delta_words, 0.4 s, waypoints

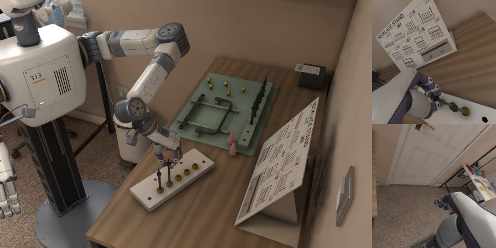R -437 656 547, 0 100 0, 39 0 -92, 96, tips 15 -12 123, 21 106 124, 4 106 125, -13 107 122, -28 104 102. L -60 760 754, 0 100 0, -100 0 5, 7, tips 15 -35 125, 24 -56 125, 6 -57 126, -10 -41 61, -22 -41 55. Base. Camera 897, 0 62 78, 100 1 0

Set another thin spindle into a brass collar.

R right 0 L left 1 down 10 away 3 close 7t500494498i500501500m500505498r500500500l500500500 B500500500
